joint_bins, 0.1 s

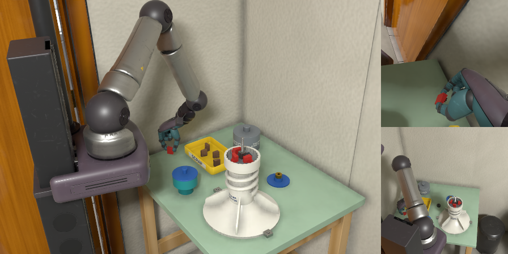R joints -49 59 -11 100 -115 -53 25, 294 331 713, 0 0 -100, -79 62 0, 9, tips 15 28 124, 16 62 126, 6 44 67, -10 40 59, -21 40 54. Torso joints 647. Base. Camera -4 -1044 1577, 24 84 -48, 96 -29 -4

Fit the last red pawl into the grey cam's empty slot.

132 119 121 132 122 121 132 0 128 128 128 128 128 128 128 128 128 128 128 128 128 128 127 128 128 128 128
